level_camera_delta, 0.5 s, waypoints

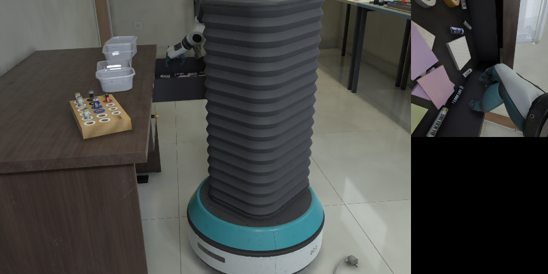R -175 495 1931, -17 77 62, -97 0 -25, 38, tips 15 10 124, 15 83 126, 6 44 74, -10 40 66, -21 39 60. Base. Camera 1141, -1 42 91, 100 3 0

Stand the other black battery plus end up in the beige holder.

R520551506499505499499t500501501i500500500m500500499r500500500l500500500 B500500500
